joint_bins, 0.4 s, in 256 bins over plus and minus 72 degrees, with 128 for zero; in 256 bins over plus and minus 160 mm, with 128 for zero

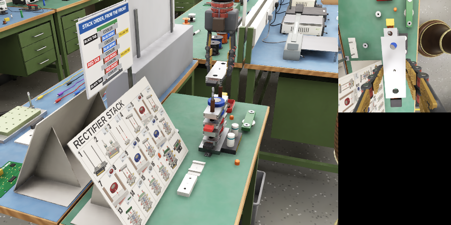R joints 20 14 36 93 1 37 -92, 537 -178 299, 0 1 -100, -95 33 1, 49. Torso joints 425. Camera 666 861 703, 3 -88 -48, -100 -2 -2

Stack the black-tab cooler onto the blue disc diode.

132 133 129 125 128 126 125 77 128
